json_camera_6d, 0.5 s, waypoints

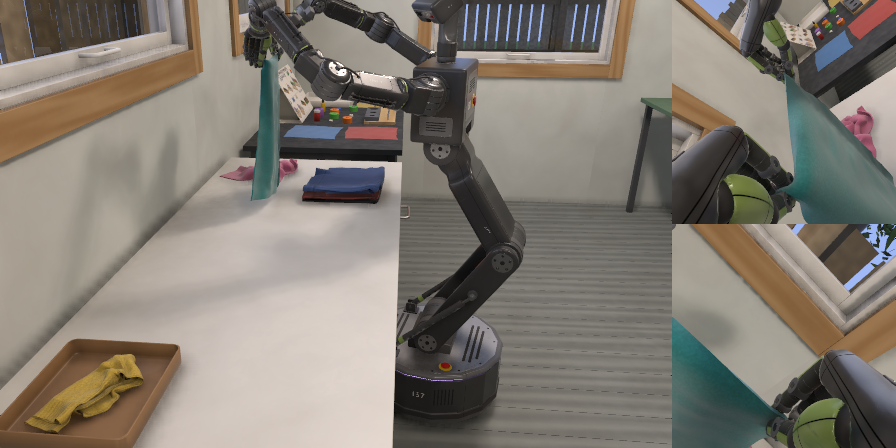R -205 -586 2077, -18 90 41, -98 -13 -14, 0, tips 17 42 125, 22 55 127, 2 47 125, -13 47 122, -28 49 109. L -235 -500 1869, -16 85 50, 13 52 -84, 0, tips 13 -48 122, 22 -51 126, 3 -45 125, -13 -47 122, -28 -49 109. Base. Camera 1534, 0 -93 -38
{"right": {"position": [-0.205, -0.586, 2.077], "rotation": [0.074, 0.425, -0.902, -0.981, -0.133, -0.143], "gripper": 0.000, "thumb": [0.017, 0.042, 0.125], "index": [0.022, 0.055, 0.127], "middle": [0.002, 0.047, 0.125], "ring": [-0.013, 0.047, 0.122], "little": [-0.028, 0.049, 0.109]}, "left": {"position": [-0.235, -0.500, 1.869], "rotation": [0.979, 0.066, 0.193, 0.131, 0.525, -0.841], "gripper": 0.000, "thumb": [0.013, -0.048, 0.122], "index": [0.022, -0.051, 0.126], "middle": [0.003, -0.045, 0.125], "ring": [-0.013, -0.047, 0.122], "little": [-0.028, -0.049, 0.109]}, "base": [0.000, 0.000, 0.000]}

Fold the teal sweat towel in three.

{"right": {"position": [-0.199, -0.594, 2.071], "rotation": [0.075, 0.422, -0.903, -0.982, -0.128, -0.142], "gripper": 0.000, "thumb": [0.020, 0.078, 0.105], "index": [0.019, 0.030, 0.116], "middle": [0.006, 0.037, 0.119], "ring": [-0.013, 0.048, 0.122], "little": [-0.028, 0.050, 0.109]}, "left": {"position": [-0.229, -0.509, 1.865], "rotation": [0.979, 0.070, 0.191, 0.127, 0.523, -0.843], "gripper": 0.001, "thumb": [0.020, -0.078, 0.104], "index": [0.019, -0.029, 0.115], "middle": [0.006, -0.037, 0.120], "ring": [-0.013, -0.047, 0.122], "little": [-0.028, -0.050, 0.109]}, "base": [0.000, 0.000, 0.000]}
